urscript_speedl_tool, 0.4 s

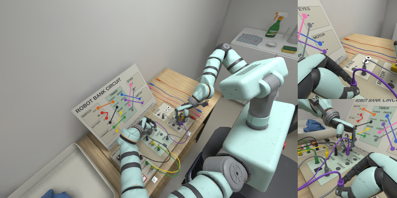R 107 632 353, -16 73 -66, -97 -1 23, 2, tips 12 27 104, 13 47 106, 6 37 55. L -28 632 345, 66 74 16, 24 0 -97, 2, tips 14 -29 104, 14 -48 105, 5 -38 53. Base. Camera 1568, -7 77 64, 100 9 0

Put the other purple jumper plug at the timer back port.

speedl(in_tool([-0.006, 0.000, 0.008, 0.00, 0.00, 0.00]), a=5) # right
rq_move(255) # right
set_thumb([0.000, 0.000, 0.000]) # right
set_index([0.000, 0.000, 0.000]) # right
set_middle([0.000, 0.000, 0.000]) # right
speedl(in_tool([-0.006, 0.001, 0.006, 0.01, 0.00, -0.01]), a=5) # left
rq_move(255) # left
set_thumb([-0.004, 0.000, 0.000]) # left
set_index([0.000, 0.000, 0.000]) # left
set_middle([0.000, 0.000, 0.000]) # left
set_base([0.000, 0.000, 0.000])
